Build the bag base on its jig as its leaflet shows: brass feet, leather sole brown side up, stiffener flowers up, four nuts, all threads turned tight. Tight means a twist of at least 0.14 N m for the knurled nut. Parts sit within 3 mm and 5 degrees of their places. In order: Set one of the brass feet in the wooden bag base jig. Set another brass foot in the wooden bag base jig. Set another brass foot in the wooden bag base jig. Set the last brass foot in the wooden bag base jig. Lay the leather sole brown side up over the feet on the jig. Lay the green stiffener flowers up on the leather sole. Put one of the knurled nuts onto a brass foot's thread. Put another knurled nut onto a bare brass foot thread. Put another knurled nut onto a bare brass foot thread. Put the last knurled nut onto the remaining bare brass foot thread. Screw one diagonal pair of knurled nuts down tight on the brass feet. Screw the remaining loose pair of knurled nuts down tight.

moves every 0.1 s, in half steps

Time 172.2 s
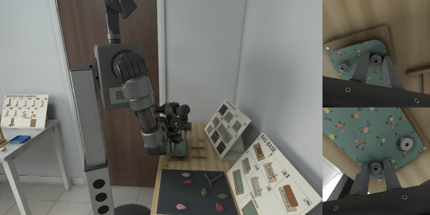C521 R514671508500600500589500454027e491619442 L534672548500600500589500454027e462615550

R498500499500370500500 L498498499500370500500
R500500500500372500500 L501498498500372500500
R500500500500370500500 L500502500500372500500
R500500500500372500500 L500500500500372500500
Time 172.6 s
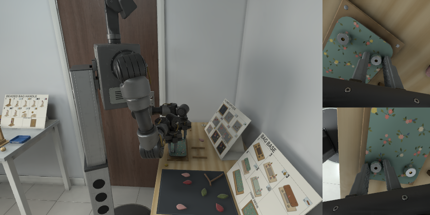C521 R514671507500600500595500530027e486620440 L534671548500600500595500531027e458617549

R500500500502370501500 L500500500502370501500
R500500500502370501500 L500498500502370501500
R500500500500370500500 L500500500501370498500
R500498500500372500500 L498500499501372498500
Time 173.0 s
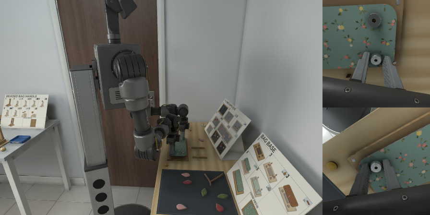C521 R514672507500600500525500597027e481621439 L534671548500600500525500597027e457617550

R500498500500370500500 L500500500500370500500
R500500500500372500500 L500500500500372500500
R500502500500370500500 L500500500500370500500
R500500500500372500500 L500500500500372500500
